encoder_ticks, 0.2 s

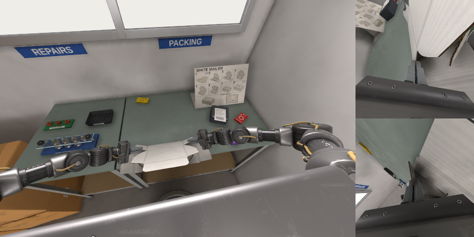R joints 44 52 -90 104 -9 0 -12, 446 -148 46, 29 78 -55, -65 -25 -71, 2. L joints 46 53 -92 105 -10 0 -12, 446 155 49, 28 -78 -56, -64 28 -71, 2. Torso joints 804. Base. Head -10 52. Camera 124 -13 713, 60 -11 -79, -18 -98 0
2545,2636,1023,3237,1941,2045,1912,2,2573,2646,996,3243,1937,2048,1912,2,804,0,0,2048,1933,2641

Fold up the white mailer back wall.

2528,2639,1015,3252,1979,2013,1797,0,2549,2649,986,3260,1988,2009,1790,0,804,0,0,2048,1934,2641
